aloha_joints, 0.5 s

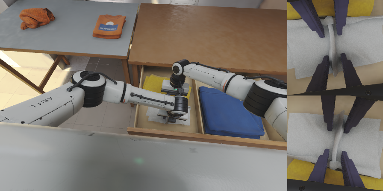R joints 61 14 -92 54 84 -77 -134, 454 -112 17, -27 3 -96, 11 99 1, 30. L joints 59 -8 -107 71 52 -69 86, 382 -105 16, 19 -2 -98, -10 -99 0, 29. Torso joints 372. Base. Head 6 60. Camera 135 7 669, 50 5 -87, 10 -100 0
[1.030, -0.143, -1.867, 1.231, 0.909, -1.205, 1.507, 0.23, 1.058, 0.247, -1.603, 0.944, 1.460, -1.339, -2.332, 0.23, 0.372, 0.000, 0.000, 0.000, 0.098, 1.050]

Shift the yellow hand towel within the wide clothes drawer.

[1.026, -0.142, -1.870, 1.228, 0.906, -1.200, 1.506, 0.19, 1.054, 0.235, -1.602, 0.918, 1.464, -1.342, -2.347, 0.17, 0.372, 0.000, 0.000, 0.000, 0.097, 1.050]
